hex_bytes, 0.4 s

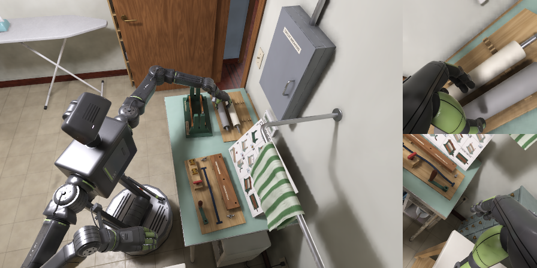R -206 921 180, 1 100 0, 96 -1 26, 96, tips 15 -12 123, 21 106 124, 4 106 125, -13 107 122, -28 104 102. L 168 1127 1023, 0 100 0, -98 0 -18, 51, tips 15 -13 124, 23 -79 125, 7 -80 125, -10 -41 66, -21 -40 59. Base. Camera 1212, 2 81 58, 100 -3 0

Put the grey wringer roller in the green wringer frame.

8017FA7FF8008008000008008008008008008008008008008008008008008008008017EC81880780D7EC77C800800800800800800800800800800800800800800800800800800
